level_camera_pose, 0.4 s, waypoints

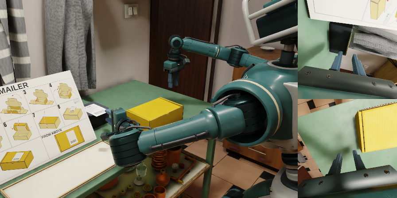R 130 459 1300, 0 100 -1, -67 0 -74, 33. L -159 521 1062, -55 6 83, -4 -100 5, 29. Base. Camera 1359, 1 38 92, 100 -2 0
R533615575500600499433500426033 L460630516445506583496400505029 B500500500

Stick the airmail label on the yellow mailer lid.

L454631521445506583496400505029
